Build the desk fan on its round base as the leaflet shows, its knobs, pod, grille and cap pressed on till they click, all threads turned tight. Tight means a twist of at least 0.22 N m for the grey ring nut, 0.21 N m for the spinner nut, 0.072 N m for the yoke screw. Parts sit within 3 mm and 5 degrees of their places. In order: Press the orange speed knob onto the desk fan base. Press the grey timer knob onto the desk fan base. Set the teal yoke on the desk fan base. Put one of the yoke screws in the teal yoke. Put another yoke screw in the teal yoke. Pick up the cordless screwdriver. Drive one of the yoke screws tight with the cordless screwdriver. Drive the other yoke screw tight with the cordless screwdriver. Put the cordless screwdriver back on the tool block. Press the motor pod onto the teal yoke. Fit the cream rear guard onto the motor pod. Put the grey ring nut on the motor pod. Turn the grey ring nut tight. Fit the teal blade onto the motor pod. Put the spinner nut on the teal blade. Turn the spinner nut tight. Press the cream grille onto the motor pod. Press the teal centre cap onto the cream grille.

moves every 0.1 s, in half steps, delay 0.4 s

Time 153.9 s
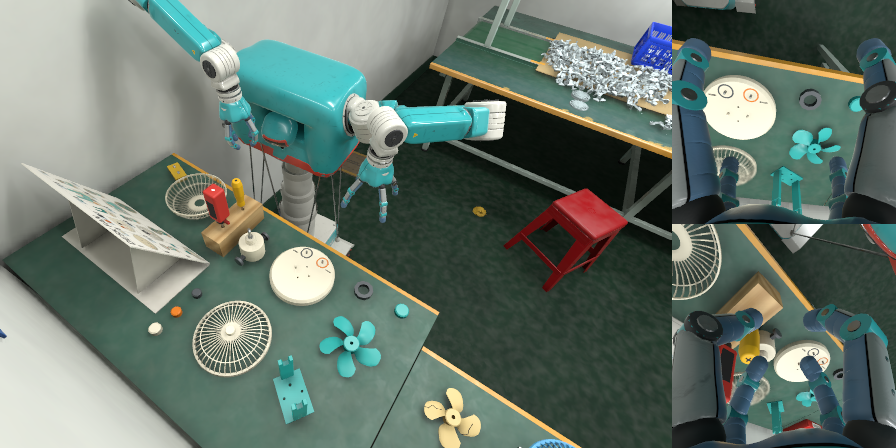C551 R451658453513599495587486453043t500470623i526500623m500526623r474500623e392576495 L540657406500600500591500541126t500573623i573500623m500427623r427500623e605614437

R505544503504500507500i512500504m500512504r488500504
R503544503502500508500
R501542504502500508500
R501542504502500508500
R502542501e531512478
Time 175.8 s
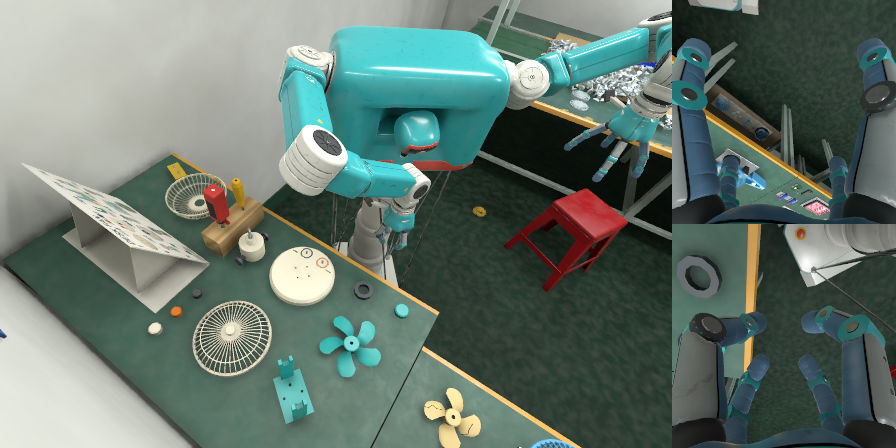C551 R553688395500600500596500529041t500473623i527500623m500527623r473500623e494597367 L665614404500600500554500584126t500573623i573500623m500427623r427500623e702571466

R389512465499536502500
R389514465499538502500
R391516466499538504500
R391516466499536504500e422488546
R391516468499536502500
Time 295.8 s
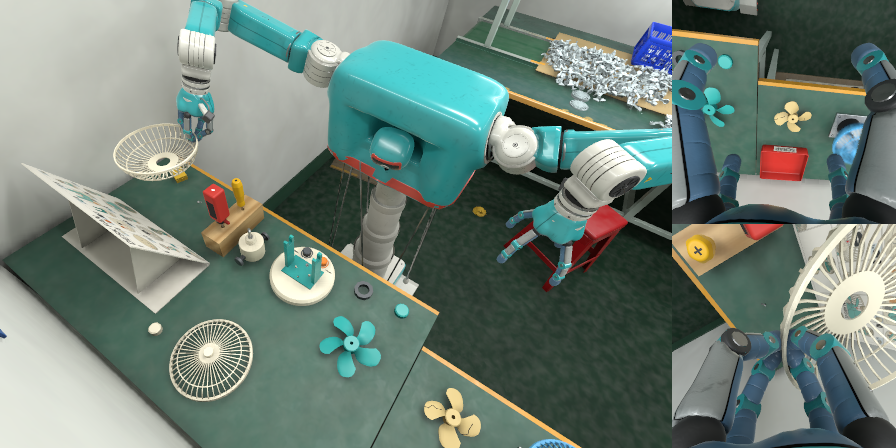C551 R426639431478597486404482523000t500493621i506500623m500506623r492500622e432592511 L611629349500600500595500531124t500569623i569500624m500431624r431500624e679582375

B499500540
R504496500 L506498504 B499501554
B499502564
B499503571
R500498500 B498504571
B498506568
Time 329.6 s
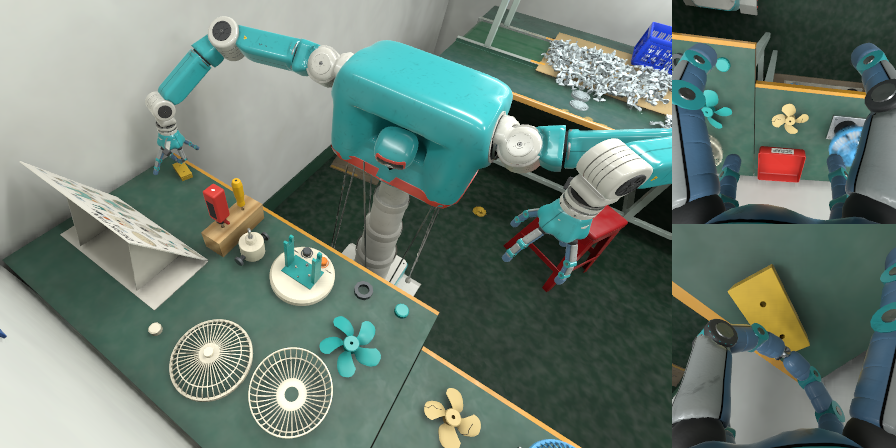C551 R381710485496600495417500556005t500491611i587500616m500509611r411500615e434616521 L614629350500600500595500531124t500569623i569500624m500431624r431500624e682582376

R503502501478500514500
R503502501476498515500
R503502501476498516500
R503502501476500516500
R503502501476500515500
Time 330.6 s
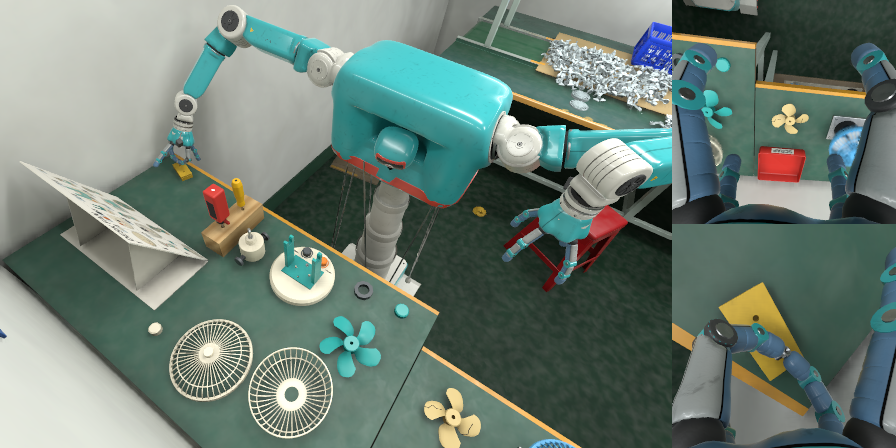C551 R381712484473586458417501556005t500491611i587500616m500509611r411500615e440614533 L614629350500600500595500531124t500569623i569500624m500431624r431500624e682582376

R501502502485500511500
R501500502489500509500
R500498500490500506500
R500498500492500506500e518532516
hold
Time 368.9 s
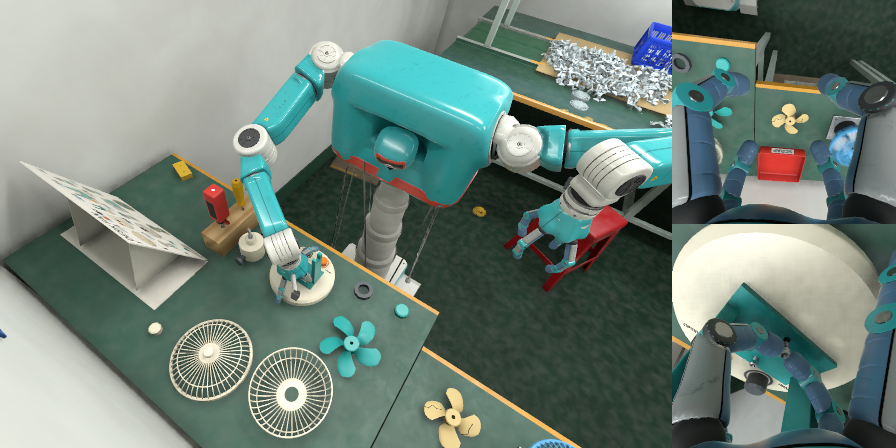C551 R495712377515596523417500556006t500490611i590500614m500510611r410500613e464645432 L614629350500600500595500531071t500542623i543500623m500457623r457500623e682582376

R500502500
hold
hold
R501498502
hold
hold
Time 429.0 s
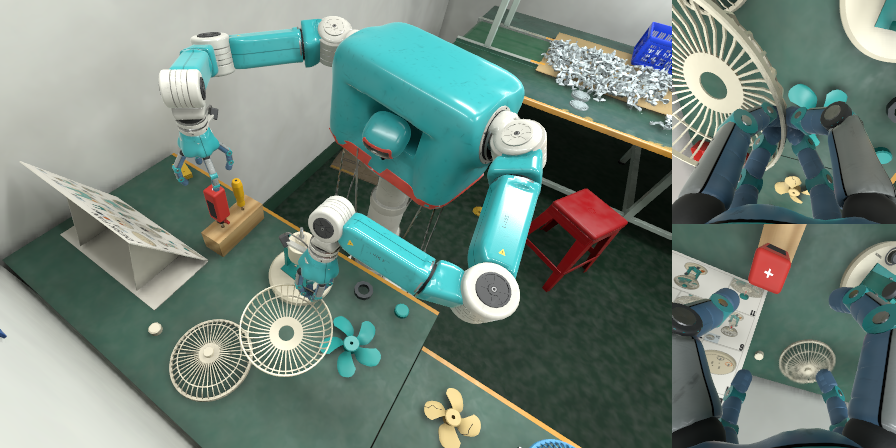C551 R440642402500600500557499418089t500449623i552500623m500551623r449500623e435606473 L506665345483597481481516597001t500508620i505500622m500493622r493500623e578624321

L531440591500562497500t500478484i463498458m501540454r540498455e471442501
L526456595502560499500i463498458m501540454r540498455e463464510
L521476591500556500500i463498458m501540454r540498455
L513506567498546501500i463498458m501540454r540498455
L506528540498534504500i463498458m501540454r540498455
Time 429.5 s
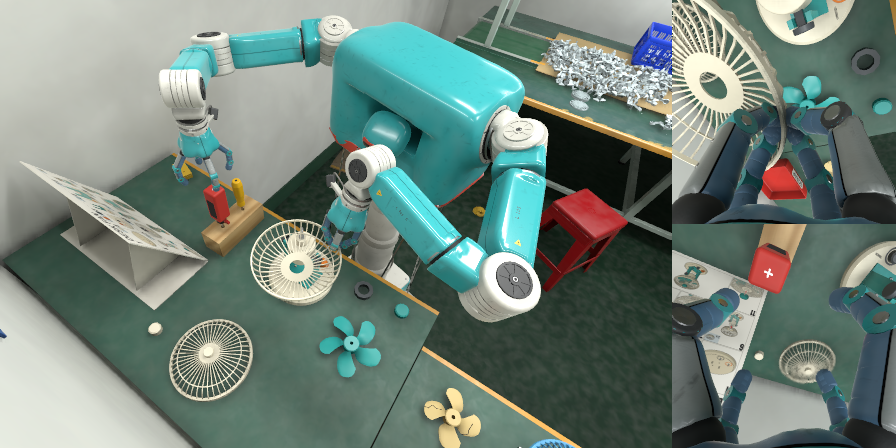C551 R440642402500600500557499418089t500449623i552500623m500551623r449500623e435606473 L517647367477597492537517591001t500508620i505500622m500493622r493500623e576611319

L504522517500518503500t501479484i463498458m501540454r540498455
L502506503i463498458m501540454r540498455
Li463498458m501540453r540498454
Li463498458m501540453r540498454
L501500502500500503500i463498458m501540453r540498454
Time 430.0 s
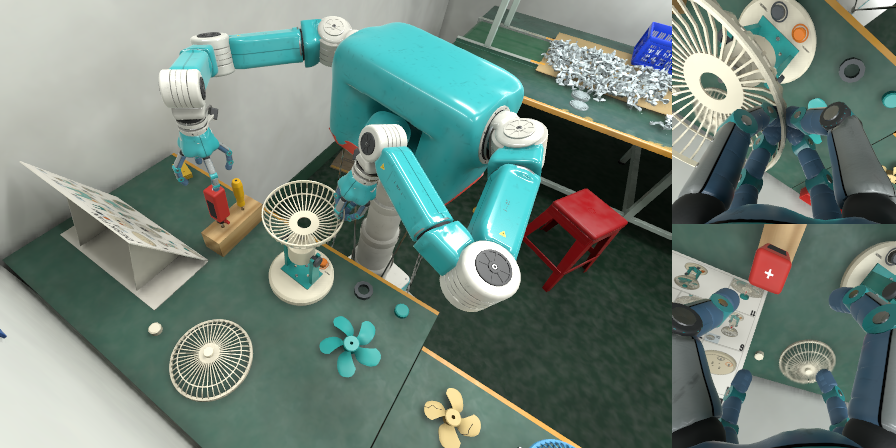C551 R440642402500600500557500418089t500449623i552500623m500551623r449500623e435606473 L520649382474597500568518571001t500508620i505500622m500493622r493500623e570612322

L500514500496500505500t501479484i463498458m501540453r540498454
L499530498495500506500i463498458m501540453r540498454
L499542498495500503500t501480485i463497458m501540453r540498454
L500546500497500502500t501480485i463497458m501540452r540498454
L501538502t501480485i463497458m501540452r540498454
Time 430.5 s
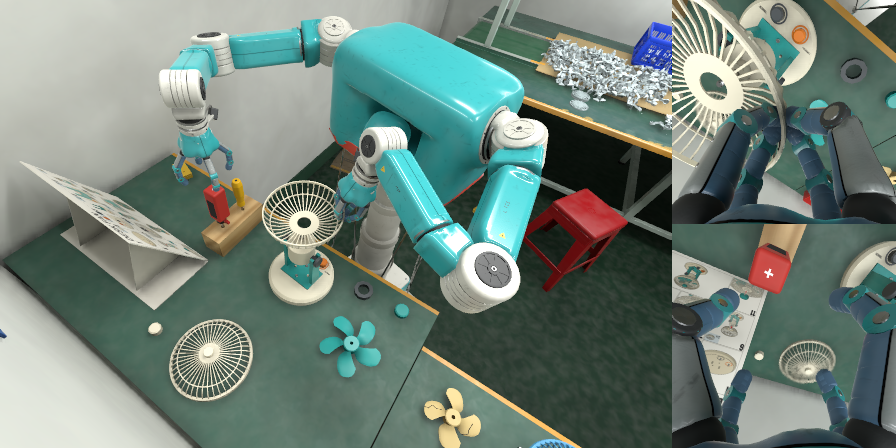C551 R440642402500600500557499418089t500449623i552500623m500551623r449500623e435606473 L520650382473596499568520571001t500508620i505500622m500493622r493500623e570613322

L502528503t501480485i463497458m501540452r540498454
L501520502t501480485i463497458m501540452r540498453
L501514502t501480485i463497458m501540452r540498453
L501506502t501480486i463497459m501540452r540497454
Lt501480486i463497459m501540452r540497454
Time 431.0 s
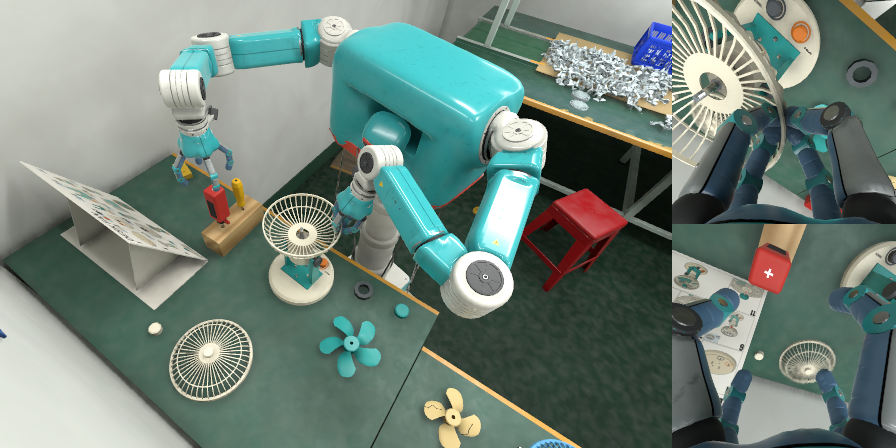C551 R440642402500600500557499418089t500449623i552500623m500551623r449500623e435606473 L519662382471596496567523570001t500508620i505500622m500493622r493500623e572620323

Lt501480486i463497459m501540452r540497454
Li463497458m501540451r540497453
L503498500i463497458m501540451r540497453
L501506502i463497458m501540451r540497453
L501512502t501481486i463497458m501540451r540497453
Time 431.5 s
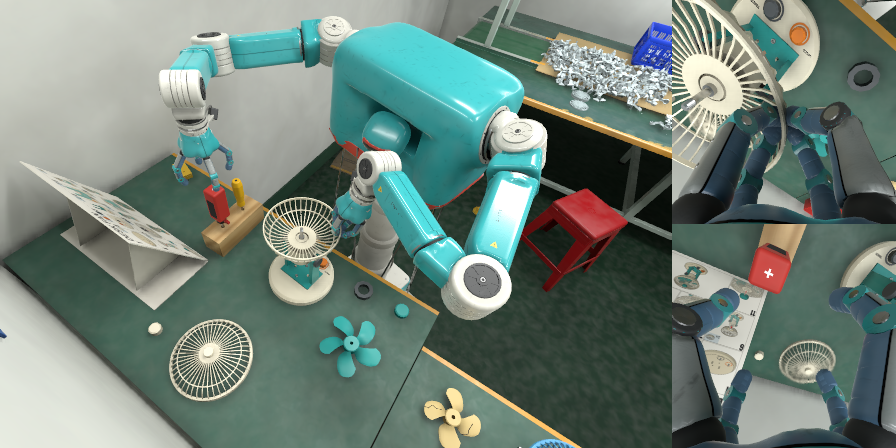C551 R440642402500600500557499418089t500449623i552500623m500551623r449500623e435606473 L519664382471596496567523570001t500508620i505500622m500493622r493500623e573622323

L501514502t501481486i463497458m501540451r540497453
L501514502t501481486i463497458m501540451r540497453
Li463497459m501540451r540497454
L501500502t501481487i463497459m501540451r540497454
Lt501481487i463497459m501540451r540497454
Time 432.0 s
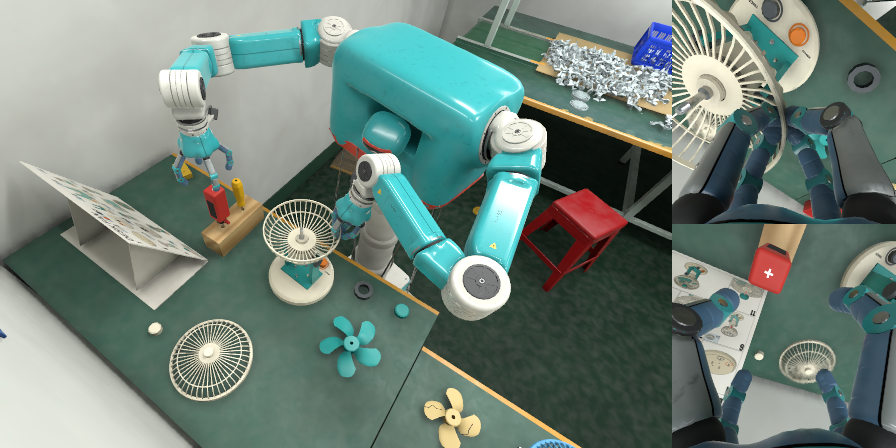C551 R440642402500600500557499418089t500449623i552500623m500551623r449500623e435606473 L519666381471596496567523571001t500508620i505500622m500493622r493500623e573623323

Lt501481487i463497459m501540451r540497454
Lt501485490i468497470m501535465r535497467
L501498502t500495497i487498492m501515491r514498491
Lt500501500i501500500m500499500r499500500
Lt500502500i502500500m500498500r498500500
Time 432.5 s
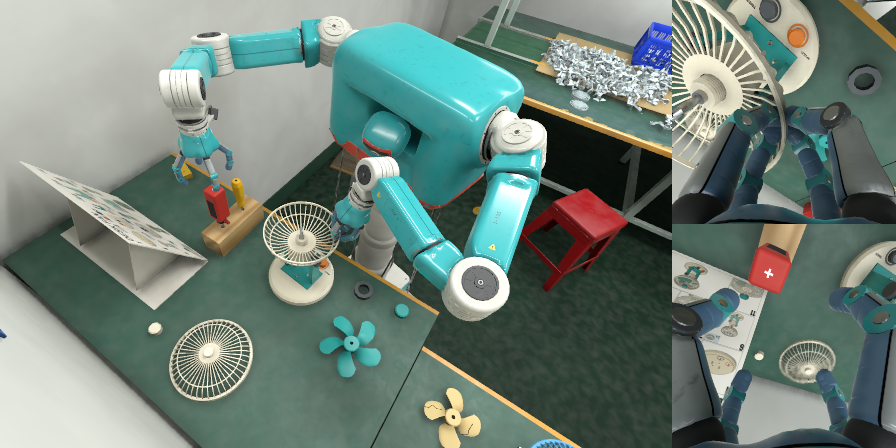C551 R440642402500600500557499418089t500449623i552500623m500551623r449500623e435606473 L519668381471596496567523571001t500508621i505500622m500493622r493500623e573624323

L500498500t500503500i503500500m500497500r497500500
Lt500504499i503500499m500497499r496500499
L501494502t500515501i517500499m500484499r484500499
L507478503t500521501i522500499m500479499r480500499
L512462503500502500500t500507502i509500501m500490501r493500501
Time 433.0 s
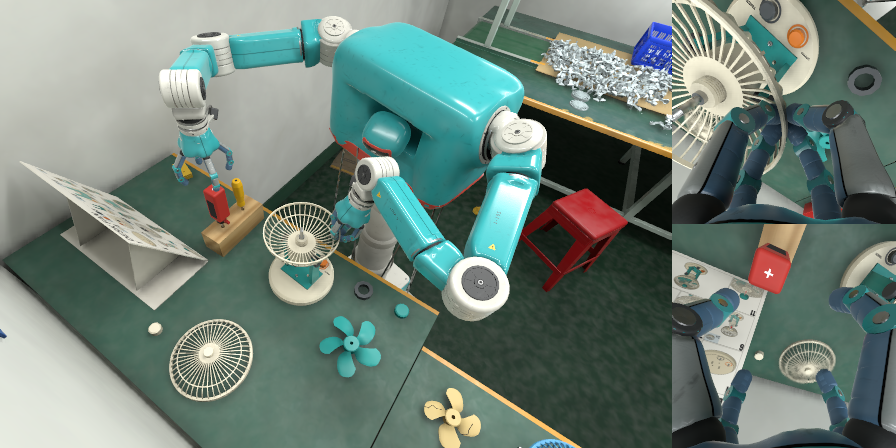C551 R440642402500600500557499418089t500449623i552500623m500551623r449500623e435606473 L519668382471596496567523570007t500511621i508500623m500491623r490500623e573624323

L516450501496512498500t500507501i509500501m500491501r492500501
L517444500492526496500t500511501i512500501m500488501r488500501
L517450493489544495500t500518500i519500500m500482500r482500500
L514460482487558495500t500512500m500485500
L511474470485564493500m500491500
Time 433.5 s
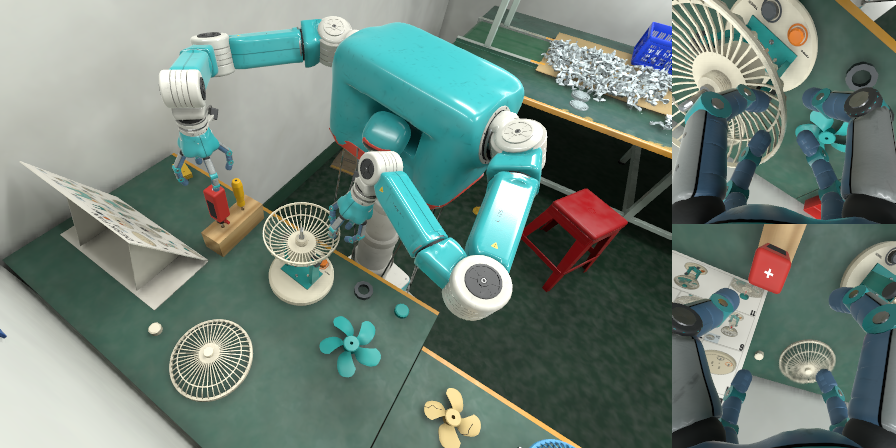C551 R440642402500600500557499418089t500449623i552500623m500551623r449500623e435606473 L521661382471596496570524568038t500527623i524500623m500475623r476500623e573620322

L506488461487564492500t500501500i504500500
L504500458490566493500
L504508458491566494500r499500500
L504510458491566494500
L505512459492566496500
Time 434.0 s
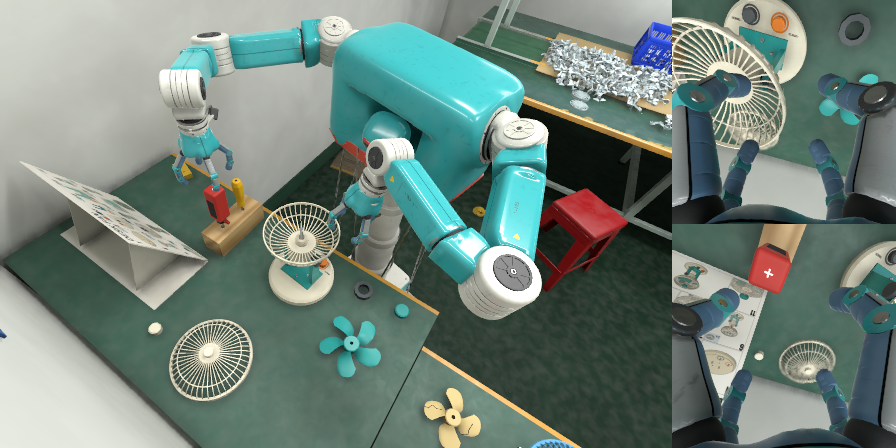C551 R440642402500600500557499418089t500449623i552500623m500551623r449500623e435606473 L524652376475597499595524521071t500542623i542500623m500458623r458500623e579609318

L510514463493566497500
L518516470492566499500
L528516487492568499500
L532516504494568499500
L533520516494566499500
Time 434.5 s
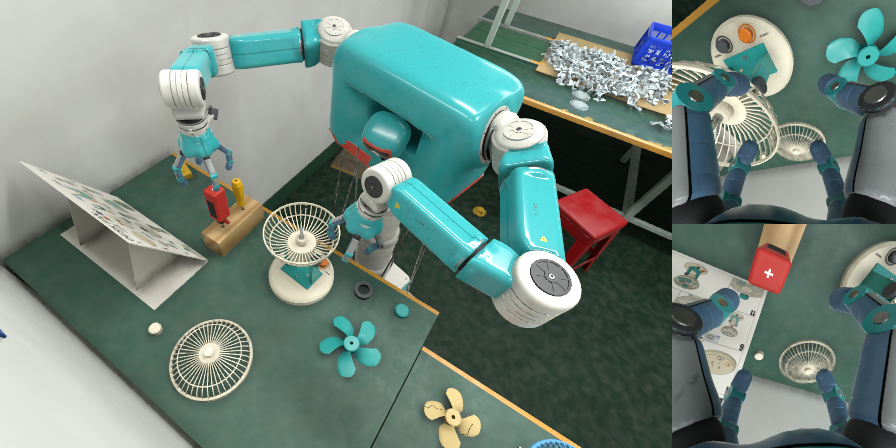C551 R440642402500600500557499418089t500449623i552500623m500551623r449500623e435606473 L525656364481598505590519461071t500542623i543500623m500458623r458500623e590607315

L533524518493566500500
L528530519494566502500
L524534520494566502500
L520538518494566502500
L516540516492566503500
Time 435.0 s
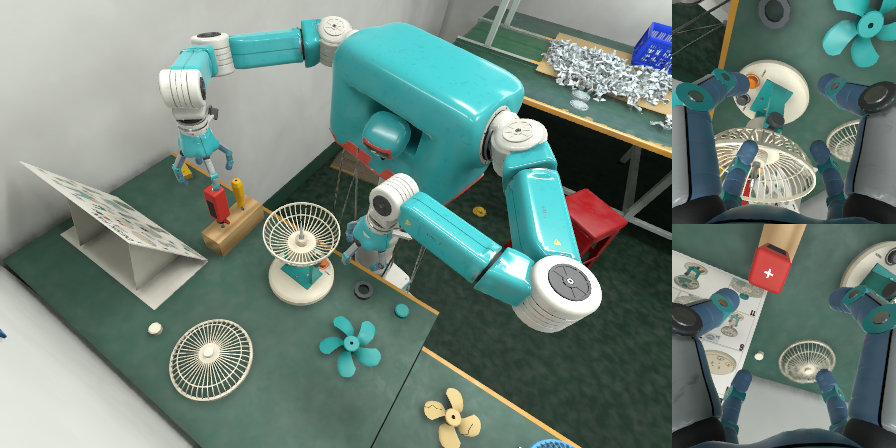C551 R440642402500600500557499418089t500449623i552500623m500551623r449500623e435606473 L533662365487599509549514414071t500542623i543500623m500458623r458500623e596609314

L514544512491566504500e492514503
L513544511490566503500
L509544509490566503500
L509546509491566501500
L507546507491566501500
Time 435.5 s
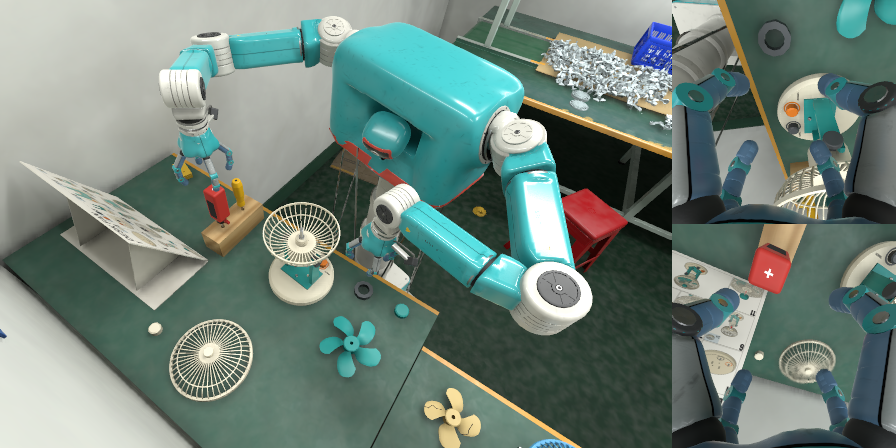C551 R440642402500600500557499418089t500449623i552500623m500551623r449500623e435606473 L538674369490599509489508401071t500542623i543500623m500458623r458500623e596614314

L506546505491566501500
L505548507491568501500
L503548505491568501500
L504546502492566499500
L502546503493566497500
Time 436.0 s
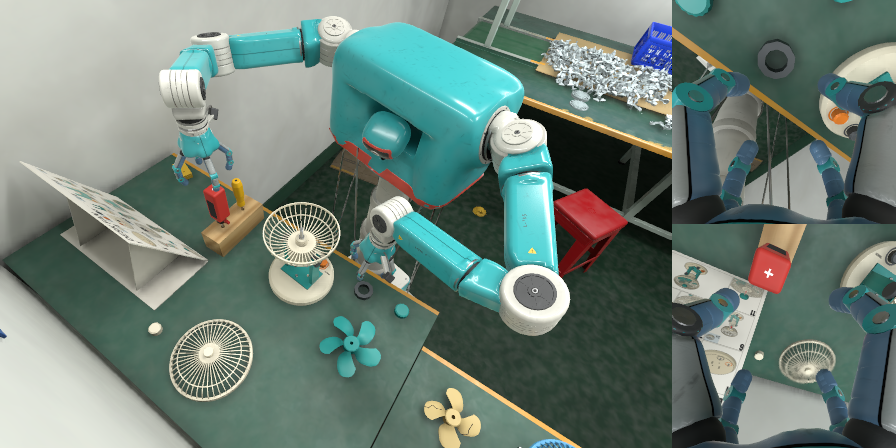C551 R440642402500600500557499418089t500449623i552500623m500551623r449500623e435606473 L540687370494600505433500426071t500542623i543500623m500458623r458500623e591618316

L502548503494566499500
L502548503496566498500
L502546503496566498500
L501542502498562497500
L501526502499540498500
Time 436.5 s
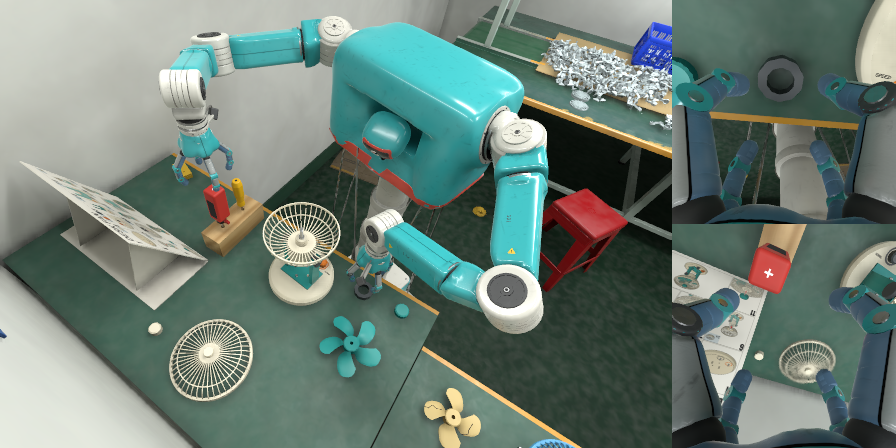C551 R440642402500600500557499418089t500449623i552500623m500551623r449500623e435606473 L541701371497600501402498479071t500542623i543500623m500458623r458500623e585622318

hold
hold
hold
L500514497
L501532494
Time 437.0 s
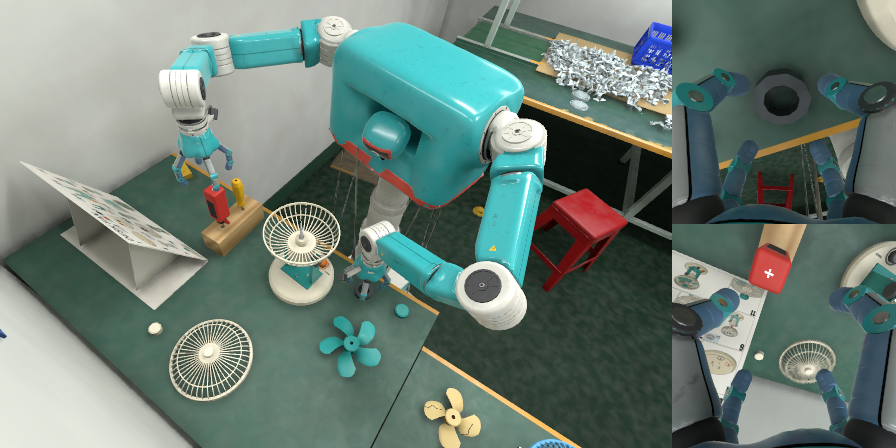C551 R440642402500600500557499418089t500449623i552500623m500551623r449500623e435606473 L541710371500600500402500522071t500542623i543500623m500458623r458500623e580623320

L502534496502500499500
L500526500
L500514500
L501504502
hold
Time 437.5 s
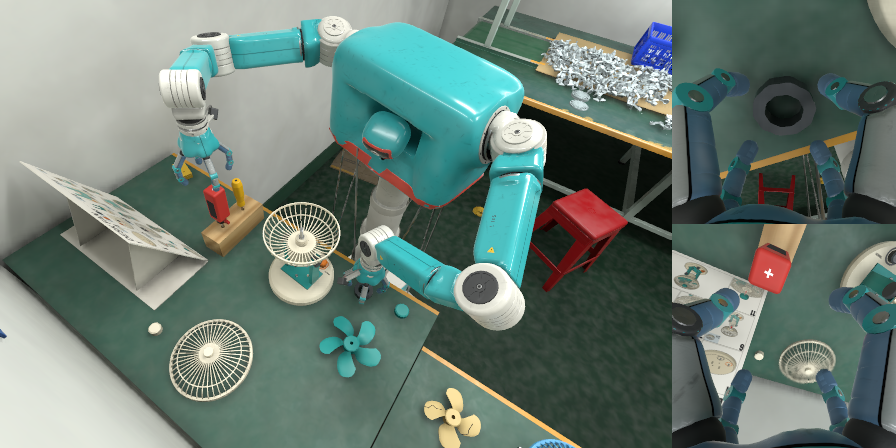C551 R440642402500600500557499418089t500449623i552500623m500551623r449500623e435606473 L541715370500600500402500522071t500542623i543500623m500458623r458500623e580626321

Lt500496500i496500500m500504500r504500500
Lt500488500i488500500m500512500r512500500
Lt500488500i488500500m500512500r512500500
Lt500495500i495500500m500505500r505500500
Lt500490497i485500496m500515496r515500496
Lt500478491i469500486m500532486r531500486
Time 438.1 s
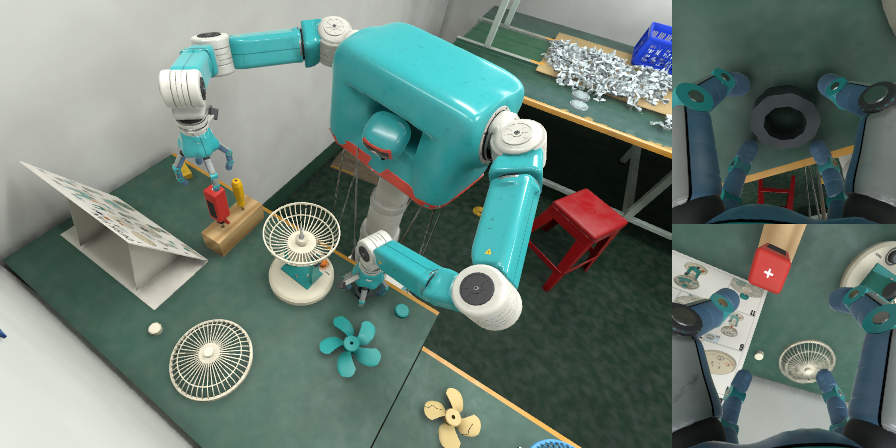C551 R440642402500600500557499418089t500449623i552500623m500551623r449500623e435606473 L541717370500600500402500522068t500541623i541500623m500459623r459500623e580628322

Lt500468482i457500472m500544472r543500472
Lt500470484i460500475m500541474r541500475
Lt500473486i463500478m500538477r538500478
Lt500475488i465500480m500536479r536500480
Lt500476489i466500482m500535481r535500482
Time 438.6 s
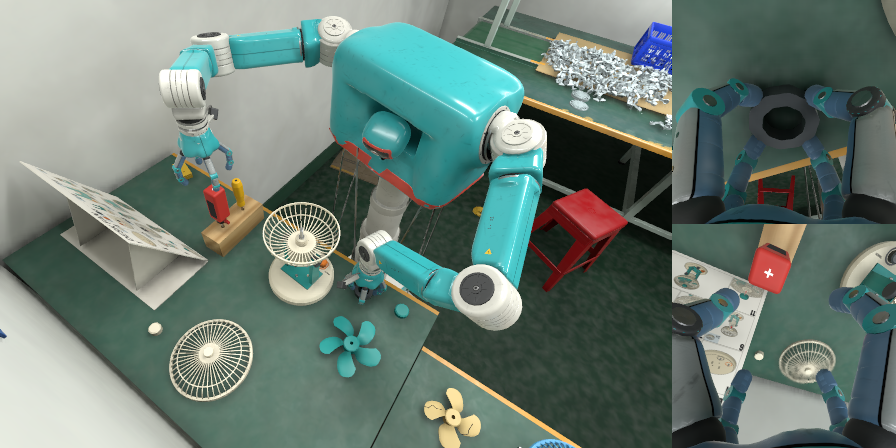C551 R440642402500600500557499418089t500449623i552500623m500551623r449500623e435606473 L541717370500600500402500522047t500530622i530500622m500470623r470500622e580628322

Lr534500482
Lt500477490i467500483m500534482r533500483
L501492502i468500483
L501470502500494500500i468500484m500533483
L500442500500484500500
L498412501500466500500t500478490r532500484
L498392501502448499500
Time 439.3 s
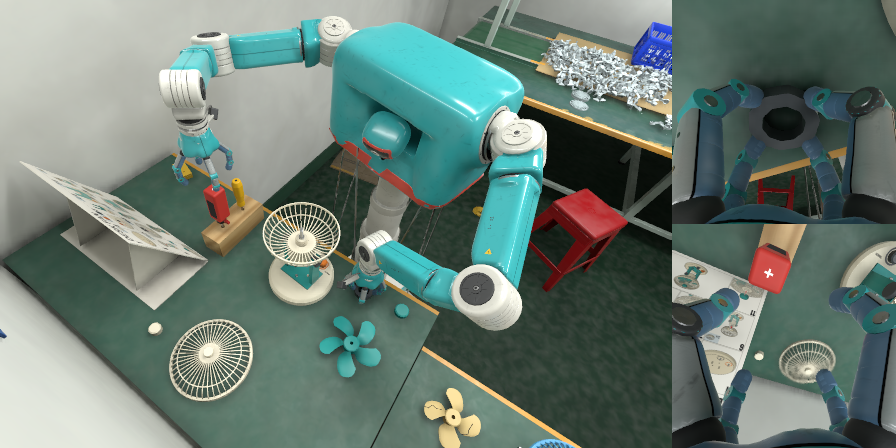C551 R440642402500600500557499418089t500449623i552500623m500551623r449500623e435606473 L541717370500600500402500522046t500529622i530500622m500470622r470500622e580628322

L497380500503440498500
L496376501505438497500
L491376501505438494500
L484376502504436495500
L474380504502436496500
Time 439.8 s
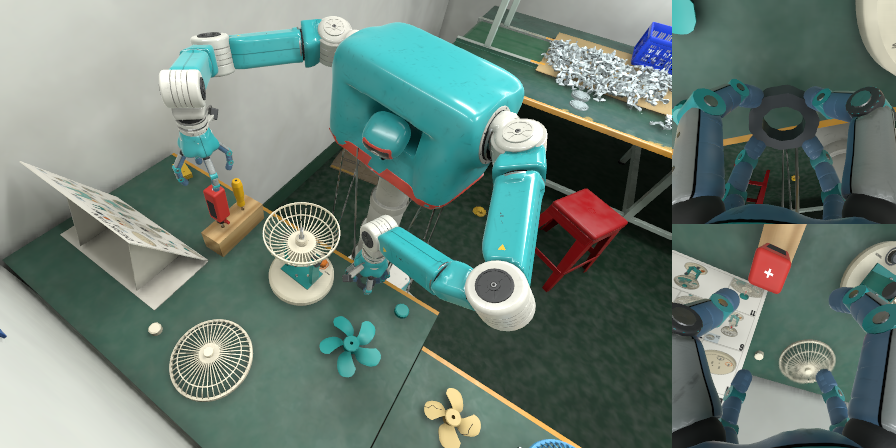C551 R440642402500600500557499418089t500449623i552500623m500551623r449500623e435606473 L540697370500600502400500492046t500529622i530500622m500470622r470500622e584615317

L459388507501436494500
L430414508499434496500
L403444508496432498500
L388468512494432499500
L385480518494432499500
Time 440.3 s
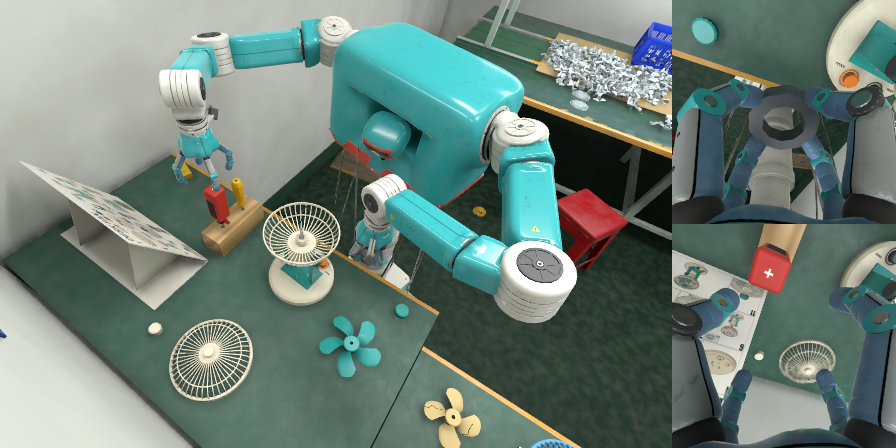C551 R440642402500600500557500418089t500449623i552500623m500551623r449500623e435606473 L535664371501600506422504437046t500529622i530500622m500470622r470500622e582598316

L393488532493434500500e408488556
L407496545493438500500e415490561
L436520538497448502500e439504549
L469540522498460501500e470524524
L490528507498478501500e490520507
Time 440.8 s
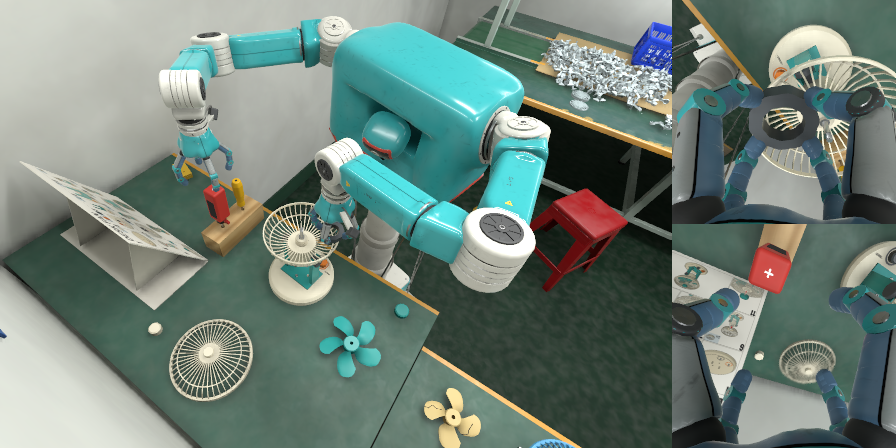C551 R440642402500600500557500418089t500449623i552500623m500551623r449500623e435605473 L508652375500600503475503403046t500529622i530500622m500470622r470500622e559593328

Le498506501
hold
hold
L502514503
L501530504
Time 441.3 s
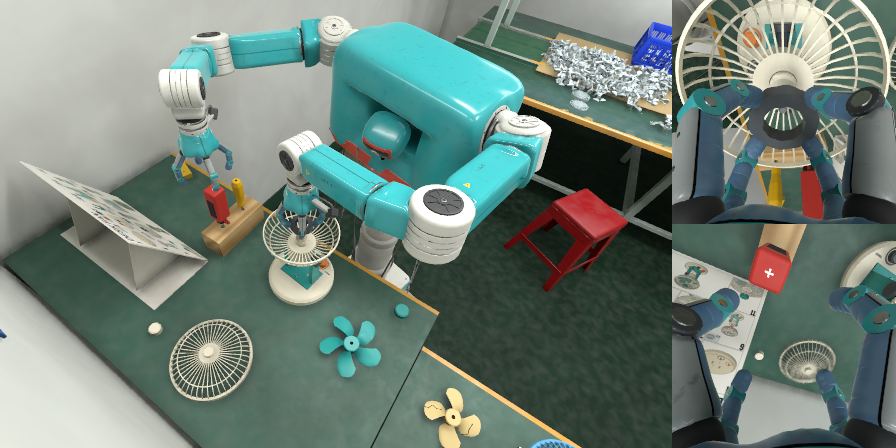C551 R440642402500600500557500418089t500449623i552500623m500551623r449500623e435606473 L496658381500600500511500401046t500529622i530500622m500470622r470500622e550595335

L501542504
L500544503
L501534502
L503524500
L502518503
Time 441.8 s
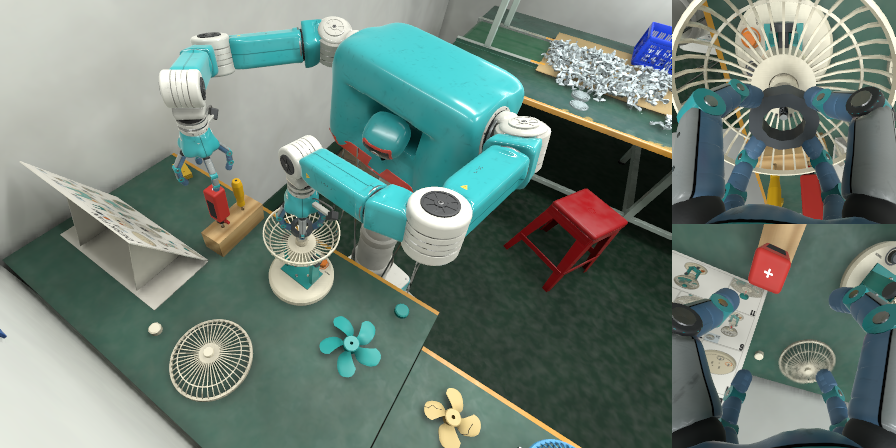C551 R440642402500600500557499418089t500449623i552500623m500551623r449500623e435606473 L496662382500600500511500401046t500529622i530500622m500470622r470500622e550599335

L502514503
L501506502
hold
hold
hold
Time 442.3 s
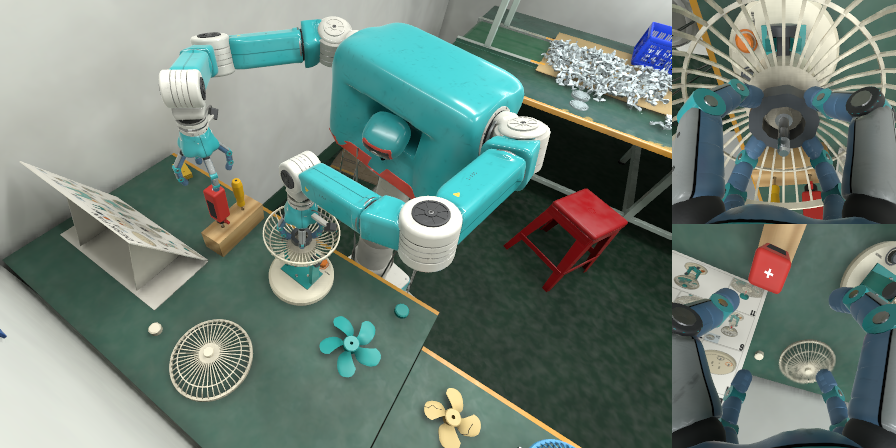C551 R440642402500600500557500418089t500449623i552500623m500551623r449500623e435606473 L496671382500600500511500401046t500530622i530500622m500470622r470500622e549603336

Lt500488496i482500494m500518494r518500494
Lt500501500i499500500m500501500r501500500
Lt500499500
hold
Lt500498500i496500500m500504500r504500500
Lt500493498i488500497m500511497r511500497
hold
Lt500498499i496500499m500503499r503500499
Lt500501500i502500500m500498500r498500500
Lt500503500i503500500m500497500r497500500
Lt500504500i504500500m500496500r496500500
L501500502t500505500i505500500m500495500r495500500
Lm500495500r495500500
Li503500500
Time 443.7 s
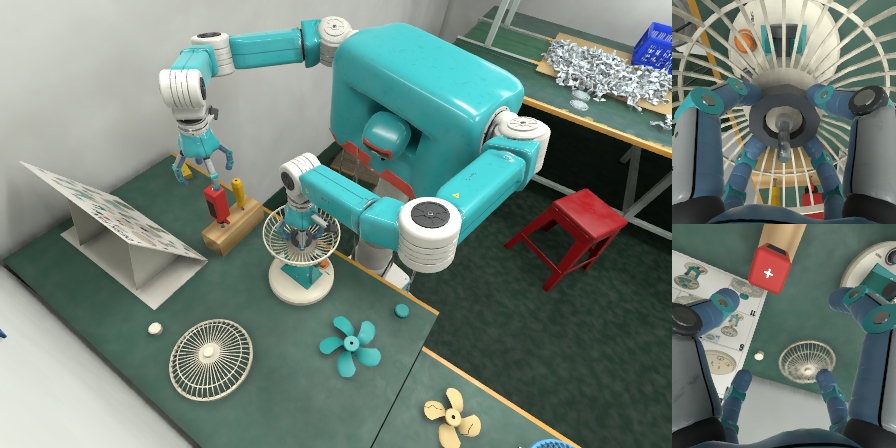C551 R440642402500600500557499418089t500449623i552500623m500551623r449500623e435606473 L496671382500600500511500401052t500533622i533500623m500468623r468500623e549603336

L501496502500492500500
L501494502500456500500t500501500
L501492502500418500500t500501501r499500501
L503494500500400500500e500498500
L501496502500396500500i501500500
